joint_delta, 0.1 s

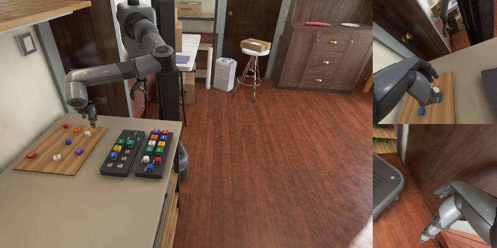R joints -59 14 0 98 45 -22 -40, 28 -368 568, -25 1 -97, 97 0 -25, 96, tips 17 -13 122, 29 106 123, 6 107 125, -18 107 121. L joints -21 77 11 107 115 -81 -89, 361 428 901, 0 -2 -100, 3 100 -2, 37, tips 17 -20 123, 26 -74 124, 6 -73 124, -13 -40 66. Torso joints 689. Base. Camera 271 1337 1468, -30 -76 -58, -93 36 1

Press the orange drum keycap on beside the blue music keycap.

L574482428521461575611500t500500500i500499500m500500500r500500500 B500500500
